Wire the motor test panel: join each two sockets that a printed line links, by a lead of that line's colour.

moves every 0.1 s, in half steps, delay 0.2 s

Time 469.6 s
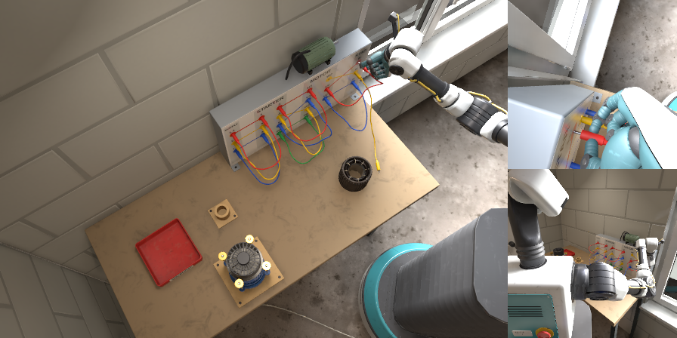C567 R580800469421562505560573532001t517535606i519556608m507545562r489543556l478542551e659783408

R499496502t503515492i503486491
R496496504500502500500t503518489i503483488m500500501
R493494510t504521487i504480485
R492494512t504523485i505478483
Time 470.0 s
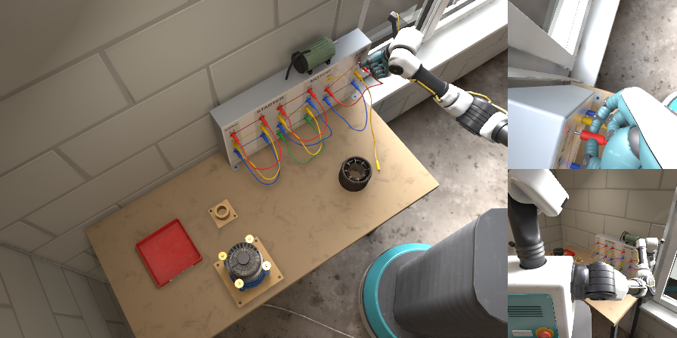C567 R580800469421562505560573532000t517535606i519556608m507544563r489543556l478542551e658783408

R491494513t505525483i506476481m500500499
R490494515t506527480i507474478
R490492515
R490492515t506527480
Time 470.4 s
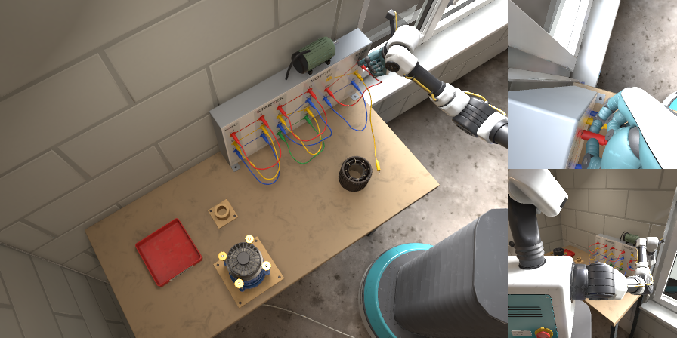C567 R578799471422562505560573531000t516536606i518556608m507545563r489543556l478542551e655781407

Ri507473477
R495494511
R500498504
R502498501
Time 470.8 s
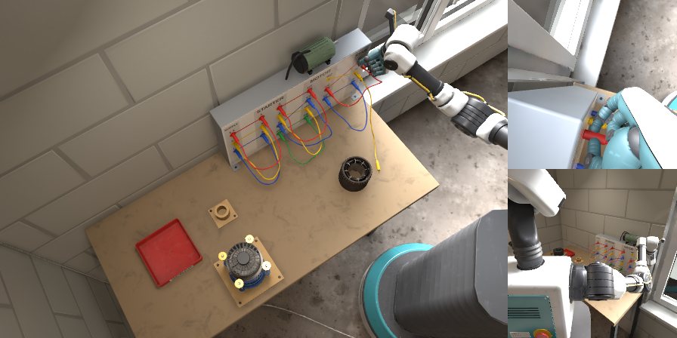C567 R578799471422562505560573531000t514537605i518557609m507545562r489543556l478542551e652780407

hold
R500498500
hold
hold
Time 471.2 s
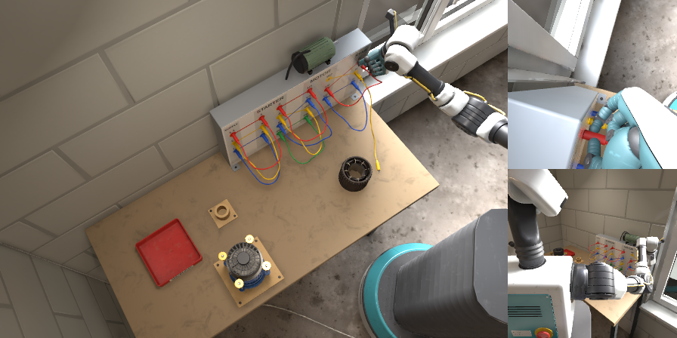C567 R578799471422562506560573531000t514537605i518557609m507545562r489543556l478542551e654781407

Rt507524483i506475480m500500501
R500498500t505513494i503487490m500499505r500498504l500499501
R501498498t503499500i500503497m500498508r501496506l501499504
R502498496t503492501i499509499m500500506r500499505l501498505
Rt503491502i499510500m500500503r500500503
R502498496t502491502i499507501m500500502r500500502l500499503
